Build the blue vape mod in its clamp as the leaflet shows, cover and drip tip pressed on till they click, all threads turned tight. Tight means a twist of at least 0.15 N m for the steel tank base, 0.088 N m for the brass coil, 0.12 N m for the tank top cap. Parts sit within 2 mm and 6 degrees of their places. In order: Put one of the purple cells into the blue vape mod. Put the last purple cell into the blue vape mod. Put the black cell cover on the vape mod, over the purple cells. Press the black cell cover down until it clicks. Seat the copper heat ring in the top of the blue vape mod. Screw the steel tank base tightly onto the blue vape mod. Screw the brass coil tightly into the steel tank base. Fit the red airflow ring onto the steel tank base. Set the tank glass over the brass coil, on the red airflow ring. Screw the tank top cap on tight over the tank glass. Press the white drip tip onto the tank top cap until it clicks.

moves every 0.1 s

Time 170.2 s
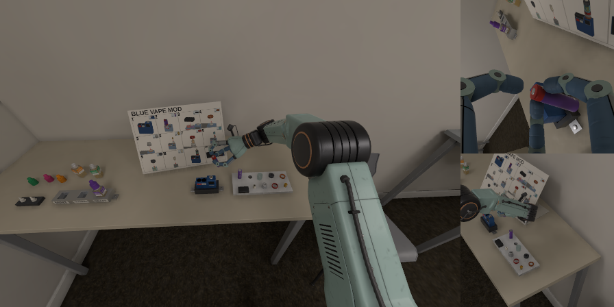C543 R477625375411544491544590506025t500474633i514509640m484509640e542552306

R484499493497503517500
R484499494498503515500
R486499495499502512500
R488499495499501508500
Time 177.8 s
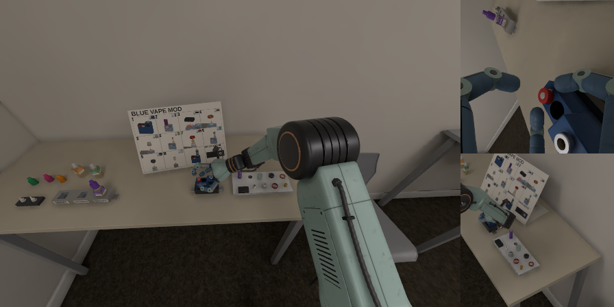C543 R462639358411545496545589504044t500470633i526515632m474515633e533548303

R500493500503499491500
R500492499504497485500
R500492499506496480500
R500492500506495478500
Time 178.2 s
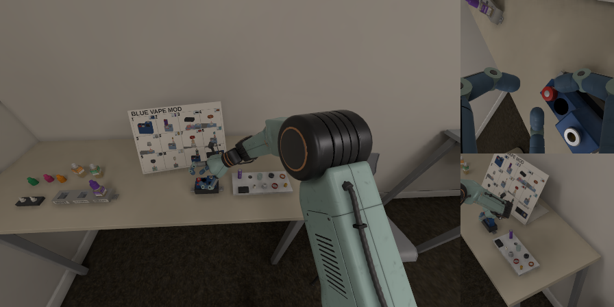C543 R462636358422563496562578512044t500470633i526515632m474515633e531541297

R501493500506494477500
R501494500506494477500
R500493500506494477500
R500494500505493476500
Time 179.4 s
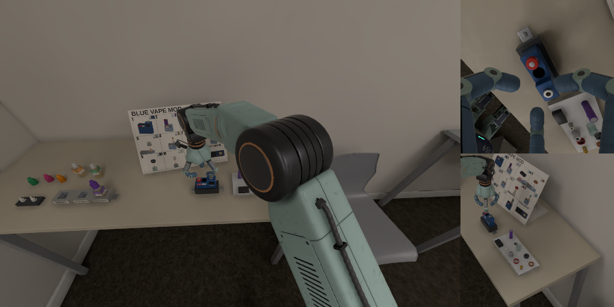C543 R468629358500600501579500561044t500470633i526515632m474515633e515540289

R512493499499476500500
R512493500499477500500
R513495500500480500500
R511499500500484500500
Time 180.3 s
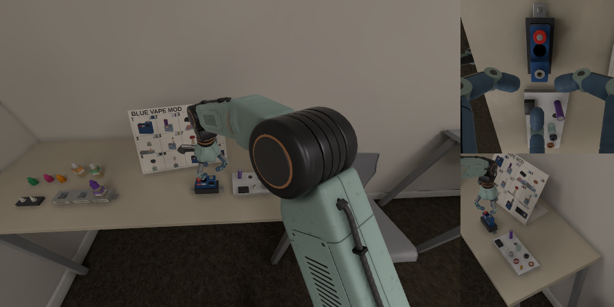C543 R476627358500600500545500590044t500470633i526515632m474515633e519536288

Rt500487509i511507510m489507509
Rt500469515i528516515m473516515
Rt500455512i537522512m463521512
Ri534520505m466519505
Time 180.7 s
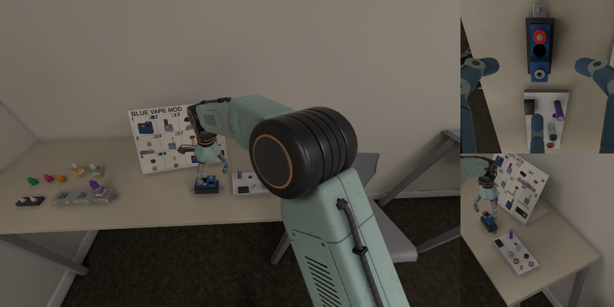C543 R476627358500600500544500590114t500434649i556532648m445532648e519536288

Rt500477499i521513499m478513499
Rt500490498
Rm496502499
hold
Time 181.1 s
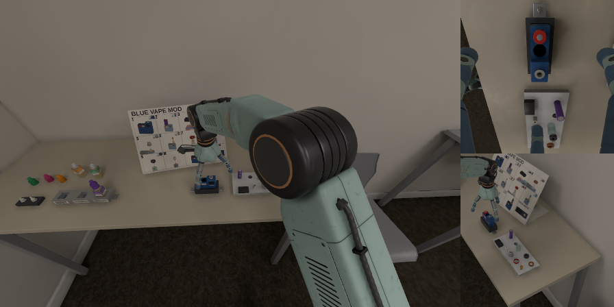C543 R476627358500600500545500590142t500418647i570541647m429541646e519536288

R503500502500498500500t500512500i490494500m511494500
R510500505500495500500t500513500m511494500
R516500508500491500500i490494500m510494500
R519500509500486500500t500507499i491495499m509495499
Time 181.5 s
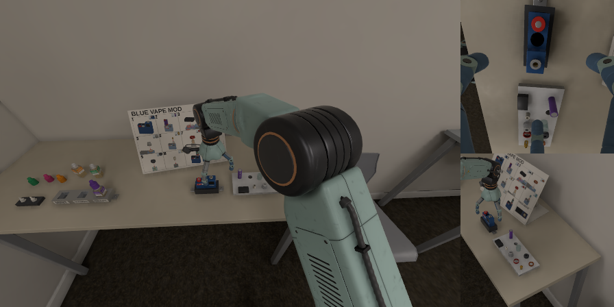C543 R481627360500600500535500594122t500431647i559535647m441534647e521536289

R520500510500484500500t500505500i491494500m510494500
R519499510500483500500t500505500i491494500m510494500
R519499509500482500500t500506500i490494500m511494500
R518500509500482500500t500507500i490494500m510494500
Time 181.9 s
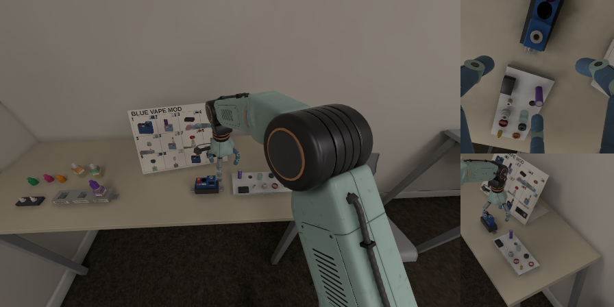C543 R489627365500600500508500600099t500438647i548528647m453527647e525536290

R517500509500483500500t500508500i490494500m510494500
R516500508500483500500t500508500i490494500m510494500
R517500508500482500500t500509500i490494500m510494500
R517499508500482500500t500509500i490494500m510494500
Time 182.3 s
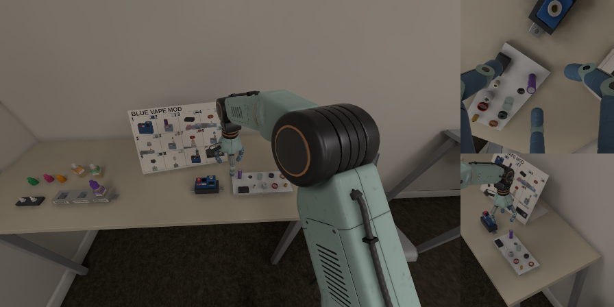C543 R496627368500600500485500599078t500447647i538522647m463522647e528537292

R517500509500483500500t500509500i489494500m510494500
R518502509500483500500t500511500i489494500m511494500
R517506509500483500500t500512500i489494500m511494500
R516512508500483499500t500512500i490494500m509495500
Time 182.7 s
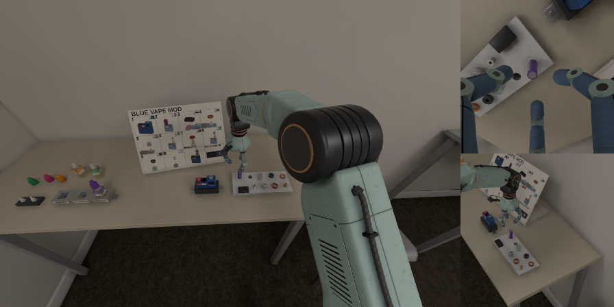C543 R504628372500600500456500590048t500461647i525514647m476514647e531538294

R512515506500486499500t500512500i495497500m505497500
R507515504500490500500t500513500i496498500m503498500
R503511501500494500500t500502499i497498499m503498499
Rt500504498i493496497m507496497
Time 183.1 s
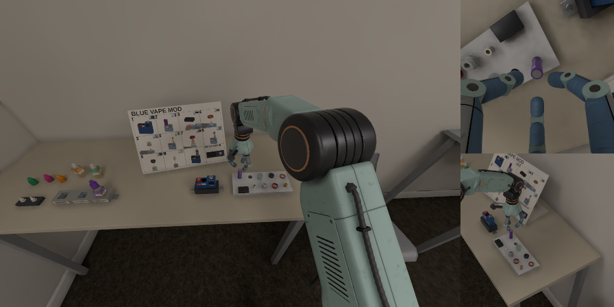C543 R507634374500600500444500583033t500472646i519511647m480511646e531540296

Rt500502499i498499499m501499499
Rt500507499i496498498m504498498
Rt500508499i495497498m505497498
hold
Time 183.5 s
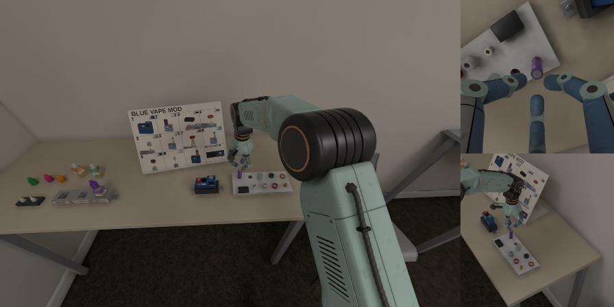C543 R507634374500600500445500583020t500479645i514508644m486508644e531540296

R500503500t500498501i502501501m498501501
R500509500t500498502i506504503m494504503
R500516499
R500520499t500500501
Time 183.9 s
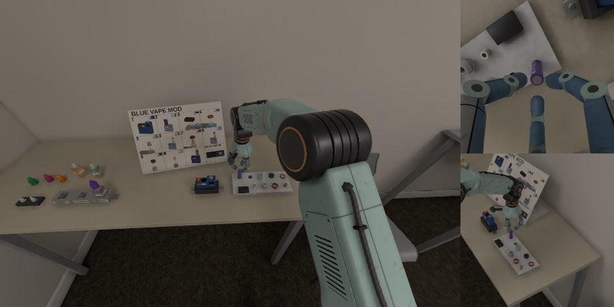C543 R507639374500600500445500583027t500478647i518511646m482511646e531542297

R500520500
R501515500m499500500
R501508500
R500503500
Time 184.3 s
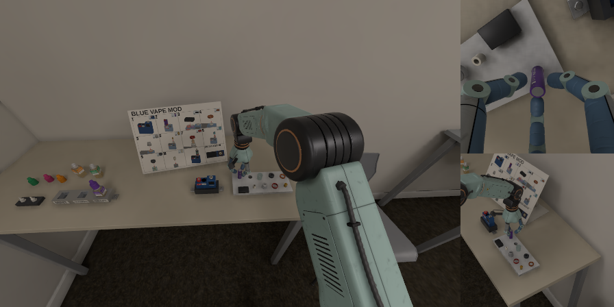C543 R507644373500600500445500583029t500478647i519511647m481511646e531544299

hold
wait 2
Rt500505500i496497500m504498500
hold
Rt500505500i496497500m504498500
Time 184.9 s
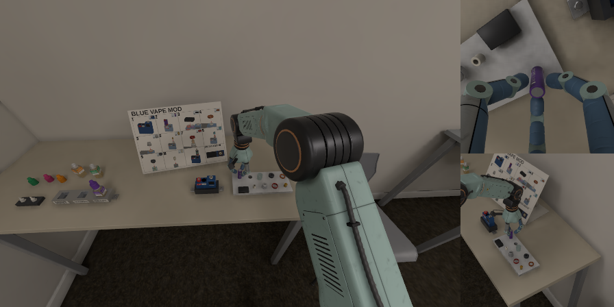C543 R507644374500600500445500583023t500481647i517510647m483510647e531544299

Rt500506500i495497500m504498500
Rt500505500i495497500m504498500
Rt500501500i499500500m504498500
Rm504497500
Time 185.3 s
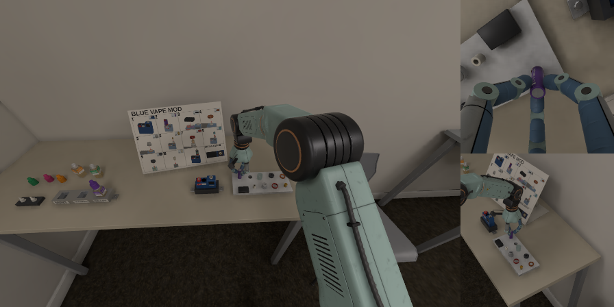C543 R507644374500600500445500583016t500485647i514509648m486508647e531544299

Rt500503499i497498499m501499500
Rt500508497i491494496m505497497
Rt500511495i487492493m509495494
hold
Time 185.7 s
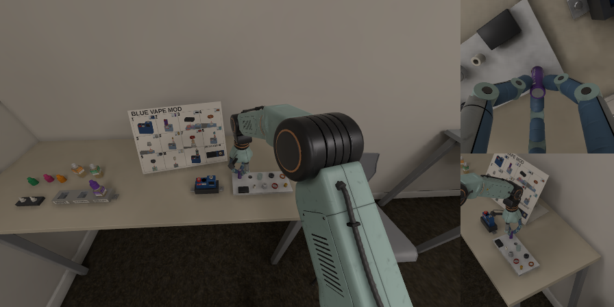C543 R507644374500600500445500583014t500486647i513508647m488507646e531544299

Rt500509496i489492494
hold
hold
R500491500
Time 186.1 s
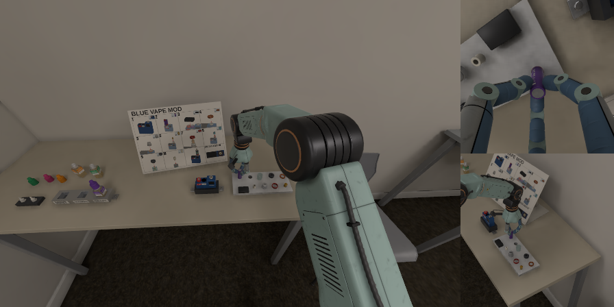C543 R507644373500600500445500583013t500486647i513508647m488507646e531544299

R499480500
R494470498
R487464495
R477465491t500511495i487491492m511494494
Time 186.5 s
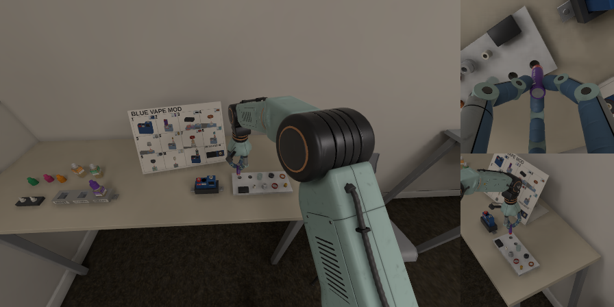C543 R504632372500600500445500583013t500486647i513508647m488507646e530539295

R469470488i486490492m512494494
R462476486500501500500t500512494i485490491m513493493
R459481485
R457485484
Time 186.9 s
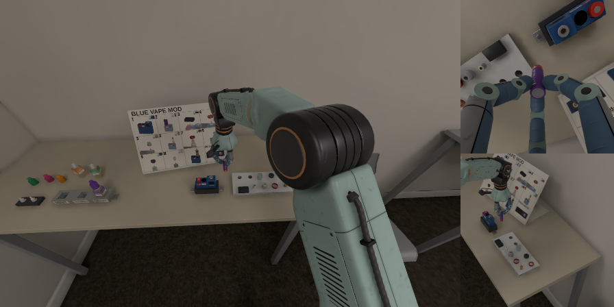C543 R489621366500600500445500584013t500486647i513508647m488507646e525536290

R457489484t500510496i487491493m510494495
R460496485t500508496i489492494m508495496
R465504487
R477511492t500509496
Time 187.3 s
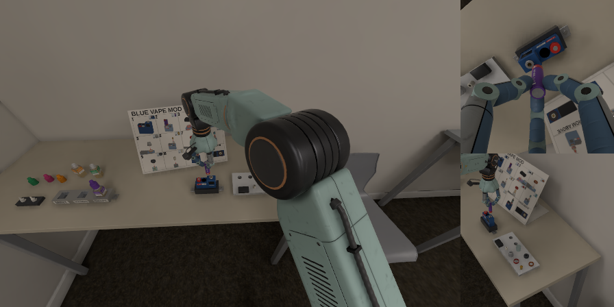C543 R471619360500600500445500584013t500486647i513508647m488507646e517538288

R490513496
R498509499
hold
hold
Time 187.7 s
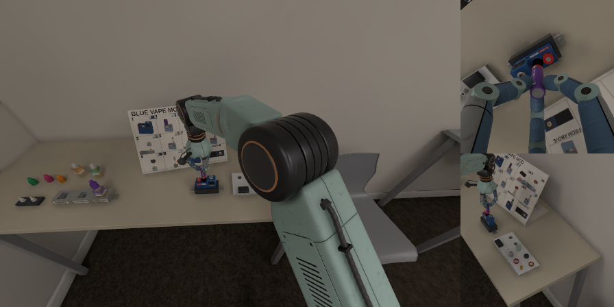C543 R468623359500600500445500584013t500486647i513508647m488507646e515539289

hold
R499501500
R499502499
R499503499
R499504499
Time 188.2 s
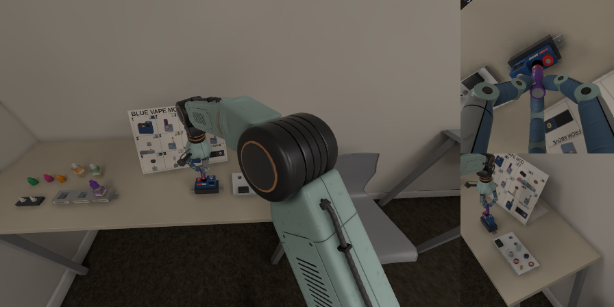C543 R468624358500600500445500584013t500486647i513508647m488507646e515539289

R499505500
R500504500
R500504500
R500504500
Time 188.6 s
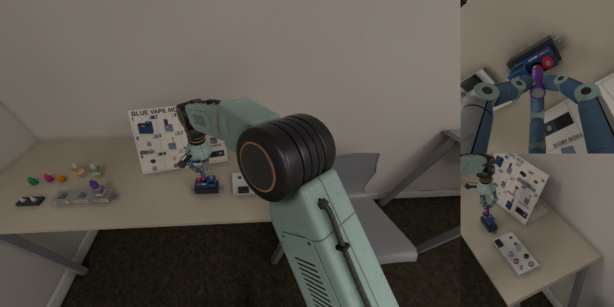C543 R468626358500600500445500584013t500486647i513508647m488507646e515540289

R500505500
R501505500i490491494m509496495
R500504500
R500504500
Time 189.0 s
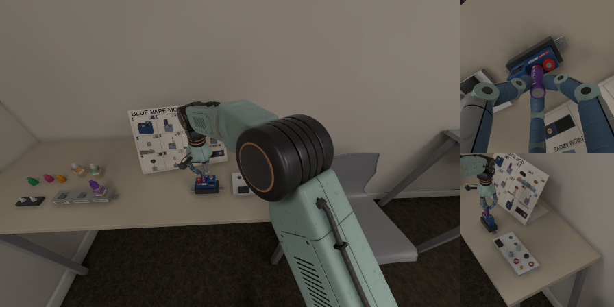C543 R468628358500600500445500584013t500486647i513508647m488507646e515540290

R500504500
hold
hold
hold
R500504500
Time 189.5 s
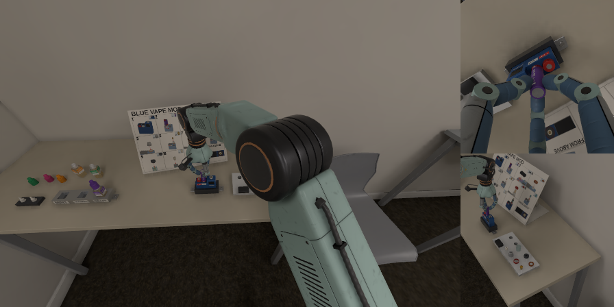C543 R468629358500600500445500584013t500486647i514508647m488507646e515540290

R500508500
R500512500
R500514500
R500512500
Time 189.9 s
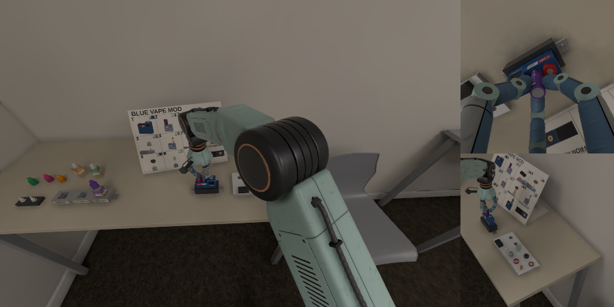C543 R468633358500600500445500584013t500486647i514508647m488507646e514542291

R500508500i489492494m508495496
hold
R500501500
hold
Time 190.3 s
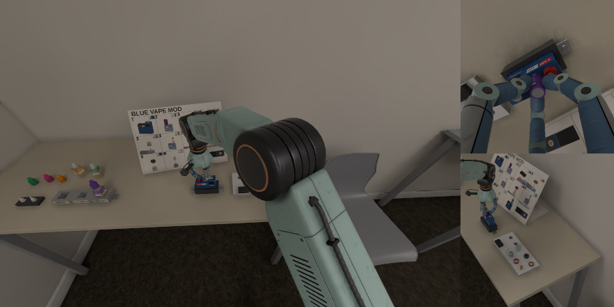C543 R468636358500600500445500584013t500486647i513508647m488507646e514543291

hold
Rt500507497i492494496m506496497
Rt500502499i497498499m502499499
Rt500499500i501500500m499501500
Rt500497500i503501500m497502500
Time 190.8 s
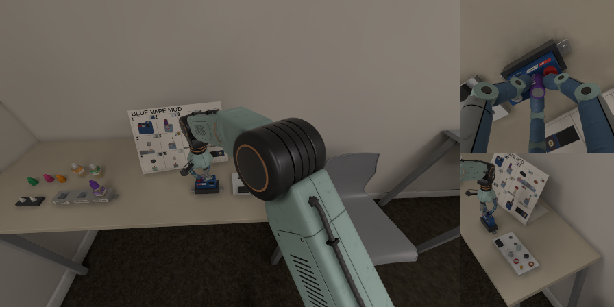C543 R468636358500600500445500584016t500484647i514508648m487508646e514543291

Rt500495500i504502500m496503500
Rt500493499i505503499m494503500
Rt500495499m496502500
Ri502501499
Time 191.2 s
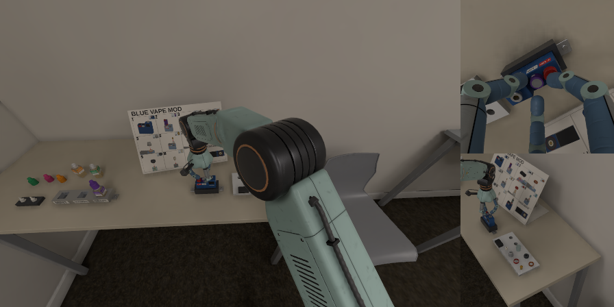C543 R468636358500600500445500584028t500478646i519511647m482511646e514543291

hold
Rt500501500
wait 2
R503491500503500501500t500492500i506504500m493504500
R507483499506501503500
R514485498512501506500
